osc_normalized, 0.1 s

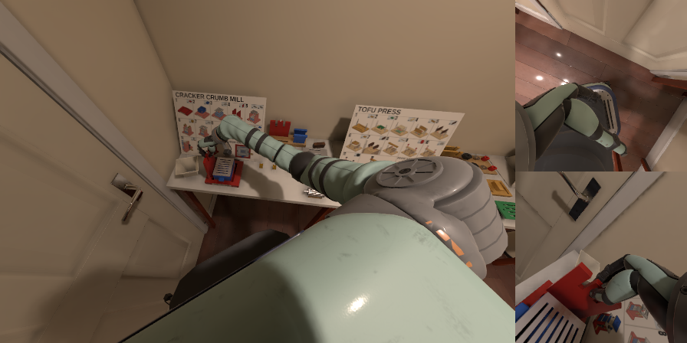R 552 -63 987, 9 13 -99, 55 82 15, 6, tips 13 30 104, 18 47 105, 3 49 105. L 160 205 618, 53 -68 -51, 27 -43 86, 81, tips 13 10 103, 18 -89 104, 3 -90 105. Base. Head -29 57. Camera 54 -33 1562, 47 -26 -84, -48 -88 0

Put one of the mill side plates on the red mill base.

[0.000, 0.000, 0.000, 0.000, 0.000, 0.000, 1.00, 0.000, 0.000, 0.000, 0.000, 0.000, 0.000, 0.000, 0.000, 0.000, 0.000, 0.000, 0.000, 0.000, 0.000, 0.000, -1.00, 0.000, 0.000, 0.000, 0.000, 0.000, 0.000, 0.000, 0.000, 0.000, 0.000, 0.000, 0.000, 0.000, 0.000]
